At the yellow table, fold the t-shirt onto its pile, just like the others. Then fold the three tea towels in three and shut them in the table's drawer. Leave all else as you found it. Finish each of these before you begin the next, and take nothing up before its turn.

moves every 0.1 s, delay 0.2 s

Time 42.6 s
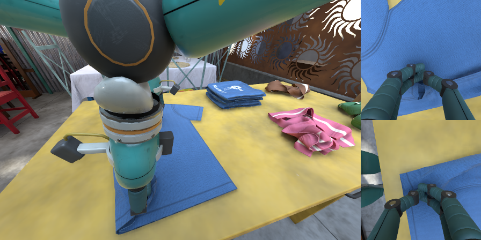C535 R484558278486599496475500597000t500500643i512502645m488502645e561474290 L480557335499600507474507404000t500501643i512500645m488498645e422481287 E500535

R512500503500500502500 L513500497
R510500503500500502500e512496499 L510500497
R507500502 L507500498
R503500501
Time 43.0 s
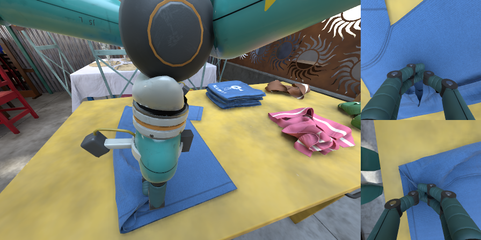C535 R489558279483599496475500597000t500500643i512502645m488502645e567474289 L485557333498600508474507404000t500501643i512500645m488498645e426482287 E500535

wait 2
Lt500483489i500515491
hold
Lt500488493i500510494m500509495
Lt500494496i500505497m500504498
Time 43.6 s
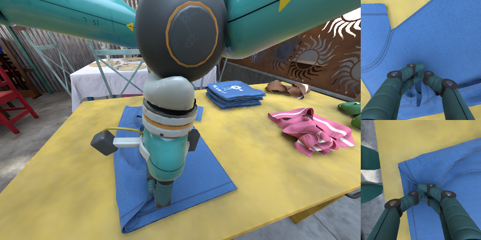C535 R490559279483599496475500597000t500500643i512502645m488502645e568473289 L485557333498600508474507404000t500501643i512498646m488497645e427482288 E500535

R500499501 L500499500t500498498i500502498m500501499
R502493501t500509494i500493496m500493495 L500493500500499499500t500504500i500497500m500496501
R504485502500500499500t500490500i500509500m500509500 L500486500499497499500t500515501i500486501m500486501
R508475503501500497500t500483502i500518501m500518501 L500476500498494499500t500521502i500480502m500483502
R512468506501501497500t500478503i500519502m500519502 L500469500497492499500t500519502i500481501m500483501
R519466511500503496500i500515502 L499466500498490499500
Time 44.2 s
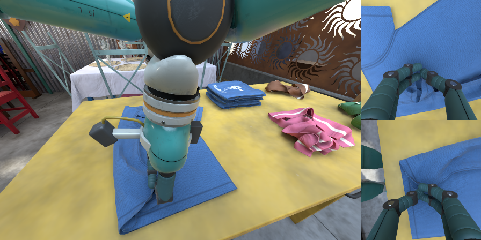C535 R492550281486599497475500597007t500488644i512512645m488513646e570468289 L485549333499600506480506402018t500518644i512484647m488483647e426479288 E500535

R524469515500506496500 L499468499498489500500i500495500m500495500
R527472519500507496500i500503500 L499471498498489500500t500501500
R529475522500506496500 L498474498499489500500
R529479525500506497500 L497478498499490499500
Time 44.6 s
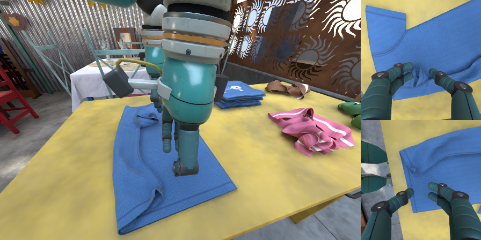C535 R501538287490600498482500598029t500476645i512523647m488522647e578458287 L485537333499600503494503400032t500525645i512476647m488476647e424472289 E500535

R529482526501506497500 L497481497499491499500t500499501i500501500m500501500
R531485527501505497500 L496483496499491500500
R532488528500505497500e518489491 L496486496499491500500t500499500
R532491529500505497500 L496490495499492500500
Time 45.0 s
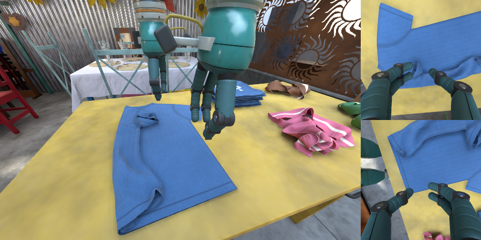C535 R516529299495600499492500600030t500476645i512523646m488523647e588452283 L483527331499600502510502401031t500525646i512477647m488477647e422467288 E500535

R531492530501504497500 L496492496499493500500
R531494529501504497500 L496494497499493499500
R528497526501504498500 L497496496499494499500
R522499521500503498500 L497499496499495500500
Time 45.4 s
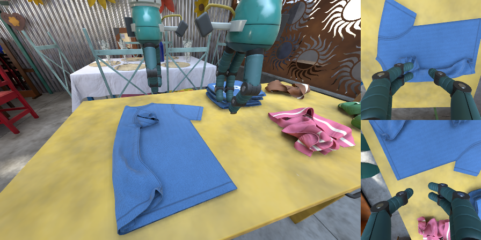C535 R530526312499600500498500600030t500476645i512523646m488523647e595450280 L481524329500600501521501402030t500524645i512477647m488477647e420465288 E500535

R515499514500502499500 L498499498500497500500
R508500507 L499500499500498500500
hold
hold
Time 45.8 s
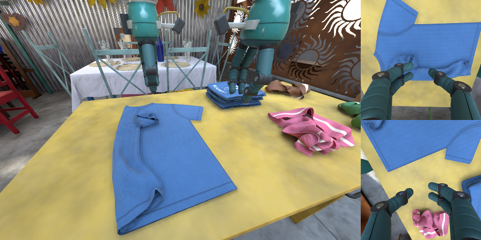C535 R536526317500600500501500600030t500476645i512523647m488523647e598450279 L481524328500600500525500403030t500524645i512477647m488477647e418465287 E500535

hold
L495501503500501500500t500496500i500505500m500505500
L490502506
L484505510500502500500t500496500i500506500m500505500
L480507513500502500500t500496500i500506500m500505500
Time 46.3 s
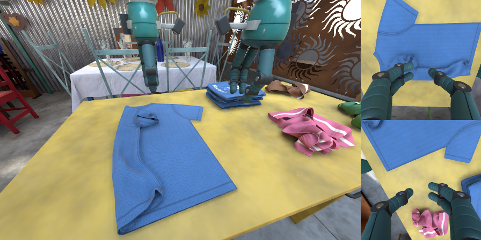C535 R536526317500600500501500600030t500476645i512523646m488523647e597450279 L479524329500600500525500403026t500522645i512479647m488479647e417465287 E500535

L477510515500503500500t500496500i500506500m500505500
L476512515500503500500t500496500i500506500m500505500
L476514514500503500500t500496500i500506500m500505500
L477515514500503500500t500496500i500506500m500505500
